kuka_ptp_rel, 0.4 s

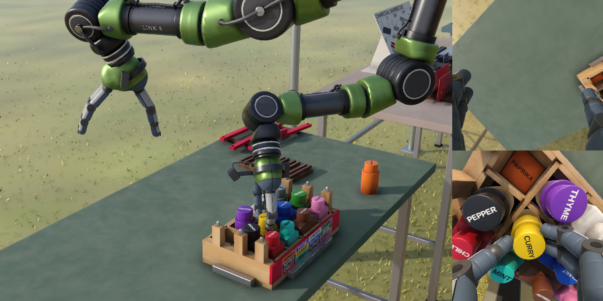R joints -26 6 83 38 -85 96, 438 26 872, 0 -3 -100, 32 -95 3, 31, tips 0 -24 145, 12 23 147, -12 24 147. L joints -8 60 30 20 -115 32, 736 89 1091, 17 -2 -99, -92 -36 -15, 126, tips 0 75 145, 12 -74 147, -12 -74 147. Torso joints 769. Base. Camera 310 1200 1529, 17 -91 -39, -98 -18 -1

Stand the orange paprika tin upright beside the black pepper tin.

R: PTP_REL {A1 0.03, A2 -0.47, A3 9.18, A4 -0.16, A5 -6.91, A6 5.30}
R: GRIP(45.2)
R: SET_thumb({thumb_x 0.0, thumb_y -6.3, thumb_z 0.1})
R: SET_index({index_x 0.0, index_y 6.8, index_z 0.2})
R: SET_middle({middle_x 0.0, middle_y 5.7, middle_z 0.2})
L: PTP_REL {A1 0.00, A2 -0.05, A3 0.10, A4 0.01, A5 -0.04, A6 0.02}
